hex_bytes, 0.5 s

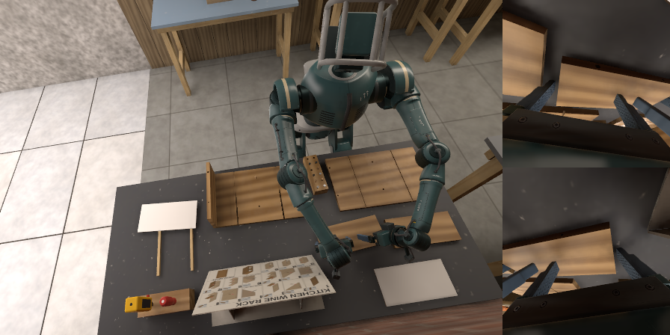R 238 1078 235, 14 90 42, -97 20 -11, 108. L 403 1078 270, -31 89 34, -93 -20 -32, 110. Base. Camera 1105, -7 87 48, 100 8 0

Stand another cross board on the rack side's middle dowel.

80973382D7E57F37F70597E58D0808800800800000800800800
